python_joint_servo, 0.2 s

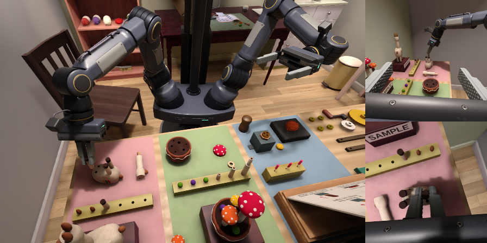R joints -32 35 -65 71 27 61 149, 599 -339 126, 43 0 -90, 1 -100 0, 10. L joints -1 -9 -20 102 65 83 73, 392 198 315, 38 -92 -7, -92 -37 -13, 110. Torso joints 274. Base. Camera 881 -75 591, -69 1 -73, -1 100 2
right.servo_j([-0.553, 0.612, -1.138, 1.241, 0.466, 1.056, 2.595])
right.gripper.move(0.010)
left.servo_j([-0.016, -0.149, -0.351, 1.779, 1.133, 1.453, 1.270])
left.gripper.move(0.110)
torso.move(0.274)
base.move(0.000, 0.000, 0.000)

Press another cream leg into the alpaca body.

right.servo_j([-0.552, 0.631, -1.144, 1.296, 0.502, 1.001, 2.561])
right.gripper.move(0.000)
